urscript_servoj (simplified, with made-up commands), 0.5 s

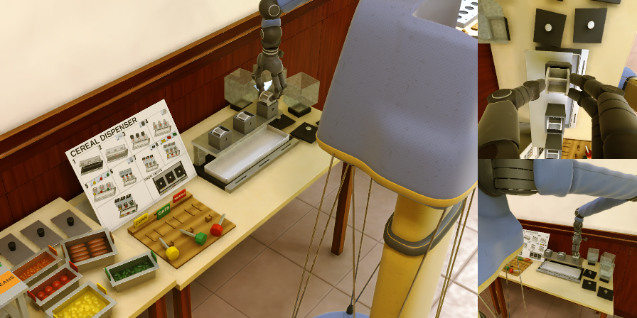R joints 87 50 -115 105 -64 -12 -34, 695 -348 236, 4 -4 -100, -100 4 -4, 38, tips 0 -31 176, 15 29 178, -15 29 178. Torso joints 943. Base. Camera -559 1402 1522, 50 -62 -60, -78 -63 1
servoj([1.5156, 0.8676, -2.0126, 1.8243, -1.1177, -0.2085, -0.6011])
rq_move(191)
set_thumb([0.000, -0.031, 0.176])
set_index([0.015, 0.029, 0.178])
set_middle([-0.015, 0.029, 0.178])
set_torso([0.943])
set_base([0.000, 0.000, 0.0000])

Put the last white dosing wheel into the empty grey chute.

servoj([1.4979, 0.8580, -2.0240, 1.8066, -1.0930, -0.2179, -0.6102])
rq_move(216)
set_thumb([0.000, -0.017, 0.172])
set_index([0.015, 0.016, 0.175])
set_middle([-0.015, 0.018, 0.174])
set_torso([0.946])
set_base([0.000, 0.000, 0.0003])
